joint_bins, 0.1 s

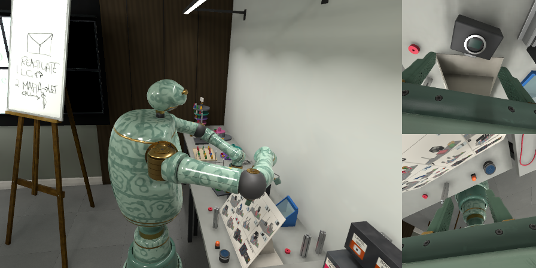R joints 96 38 -97 101 137 -105 -70, 422 -155 278, -24 6 -97, -26 -97 0, 57. L joints 71 37 -92 82 107 -75 -37, 484 175 100, -6 -24 -97, 98 -19 -2, 110. Torso joints 381. Base. Camera 29 -1045 919, 18 92 -35, 98 -17 4

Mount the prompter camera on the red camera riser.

128 128 128 128 128 128 128 133 125 126 129 121 128 129 119 255 128 128 128 128
